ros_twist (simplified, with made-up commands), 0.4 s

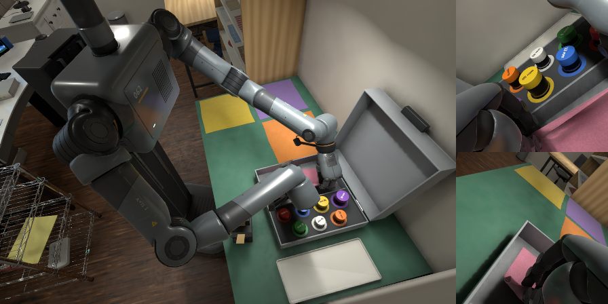R 492 -69 810, 0 0 -100, -41 91 0, 0, tips 18 46 120, 25 60 125, 6 55 123, -14 43 56. L 639 -3 810, 0 0 -100, -43 91 1, 0, tips 18 -46 121, 25 -60 125, 6 -54 123, -14 -43 56. Base. Camera 476 -449 1599, -22 55 -80, 97 19 -13

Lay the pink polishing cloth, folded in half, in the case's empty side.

right_twist: {linear: {x: 0.000, y: 0.000, z: 0.000}, angular: {x: 0.00, y: 0.00, z: 0.00}}
right_gripper: {position: 0.020}
right_thumb: {thumb_x: -0.010, thumb_y: -0.098, thumb_z: 0.033}
right_index: {index_x: 0.005, index_y: 0.054, index_z: 0.014}
right_middle: {middle_x: 0.000, middle_y: 0.053, middle_z: 0.015}
right_ring: {ring_x: 0.000, ring_y: -0.007, ring_z: 0.024}
left_twist: {linear: {x: 0.000, y: 0.000, z: 0.000}, angular: {x: 0.00, y: 0.00, z: 0.00}}
left_gripper: {position: 0.020}
left_thumb: {thumb_x: -0.010, thumb_y: 0.100, thumb_z: 0.035}
left_index: {index_x: 0.003, index_y: -0.052, index_z: 0.017}
left_middle: {middle_x: 0.000, middle_y: -0.056, middle_z: 0.021}
left_ring: {ring_x: 0.000, ring_y: 0.002, ring_z: 0.024}
cmd_vel: {linear: {x: 0.000, y: 0.000}, angular: {z: 0.000}}
